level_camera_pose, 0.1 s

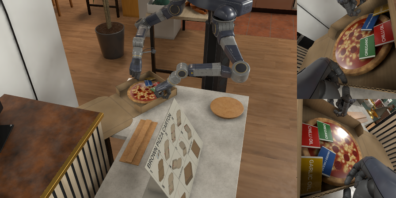R -129 1090 1598, -13 99 1, -5 0 -100, 0, tips 14 35 106, 19 53 108, 7 44 63, -10 42 56, -22 41 51. L 24 1090 1379, -3 99 -13, 96 -1 -29, 0, tips 16 -40 106, 18 -59 108, 6 -44 69, -10 -40 61, -21 -39 55. Base. Camera 1121, -3 62 79, 100 5 0
R468773650487599501495500400000t500500500i500500500m500500500r500500500l500500500 L506772595497599487596499471000t500500500i500500500m500500500r500500500l500500500 B500500500

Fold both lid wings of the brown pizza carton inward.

R467773649487599501494500400000t506512494i503489493 L506773594497599487596499472001t503491495i502511494m500500497r500499497l500500498
